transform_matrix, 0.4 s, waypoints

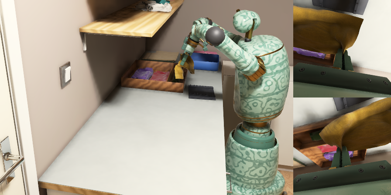R 500 -76 200, 38 1 -92, 0 100 1, 3. L 498 83 198, 37 0 -93, 0 100 0, 4. Base. Camera 398 1904 740, 15 -91 -39, -98 -18 3
right matrix: -0.923 0.000 0.384 0.500 0.002 1.000 0.005 -0.076 -0.384 0.006 -0.923 0.200; gripper: 0.003
left matrix: -0.929 -0.001 0.371 0.498 -0.001 1.000 -0.001 0.083 -0.371 -0.002 -0.929 0.198; gripper: 0.004
base: 0.000 0.000 0.000

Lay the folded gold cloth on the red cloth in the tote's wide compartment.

right matrix: -0.923 0.002 0.384 0.500 0.003 1.000 0.001 -0.077 -0.384 0.002 -0.923 0.199; gripper: 0.004
left matrix: -0.930 0.000 0.369 0.498 0.000 1.000 0.001 0.083 -0.369 0.001 -0.930 0.197
base: -0.002 -0.079 0.002
